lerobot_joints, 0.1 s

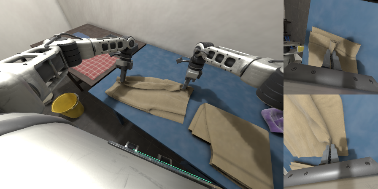R joints 80 8 -99 43 -81 85 -50, 538 -91 814, -21 2 -98, 97 -8 -21, 4. L joints 74 34 -89 58 93 -105 -70, 456 278 819, -50 5 -86, 86 -8 -50, 5. Torso joints 386. Base. Head 20 55. Camera 108 25 1248, 54 20 -82, 34 -94 0
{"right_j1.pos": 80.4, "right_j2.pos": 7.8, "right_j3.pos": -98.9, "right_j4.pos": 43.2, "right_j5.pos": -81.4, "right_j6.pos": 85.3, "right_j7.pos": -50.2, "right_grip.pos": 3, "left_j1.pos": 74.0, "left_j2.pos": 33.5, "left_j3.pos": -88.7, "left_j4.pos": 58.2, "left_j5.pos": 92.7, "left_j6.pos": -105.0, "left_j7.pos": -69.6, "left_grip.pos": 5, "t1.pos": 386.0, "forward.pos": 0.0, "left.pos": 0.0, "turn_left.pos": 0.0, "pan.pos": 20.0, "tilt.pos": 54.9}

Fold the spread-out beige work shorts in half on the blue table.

{"right_j1.pos": 80.3, "right_j2.pos": 7.8, "right_j3.pos": -98.9, "right_j4.pos": 43.1, "right_j5.pos": -81.4, "right_j6.pos": 85.3, "right_j7.pos": -50.3, "right_grip.pos": 13, "left_j1.pos": 74.0, "left_j2.pos": 33.5, "left_j3.pos": -88.7, "left_j4.pos": 58.2, "left_j5.pos": 92.7, "left_j6.pos": -105.0, "left_j7.pos": -69.6, "left_grip.pos": 14, "t1.pos": 386.0, "forward.pos": 0.0, "left.pos": 0.0, "turn_left.pos": 0.0, "pan.pos": 20.0, "tilt.pos": 54.9}
